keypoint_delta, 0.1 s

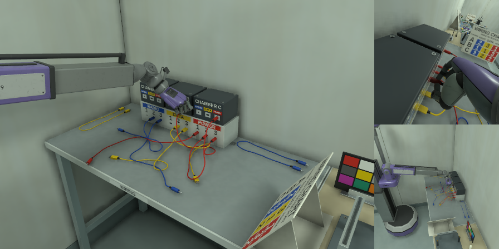R -23 539 1157, 22 93 31, 81 0 -59, 0, tips 15 37 104, 19 58 103, 7 32 70, -8 29 64, -17 30 57. Base. Camera 1423, -1 46 89, 100 2 0

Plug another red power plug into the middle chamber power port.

R497504500510494509509494508t505516491i503486491m500500500r500500499l501500501 B500500500
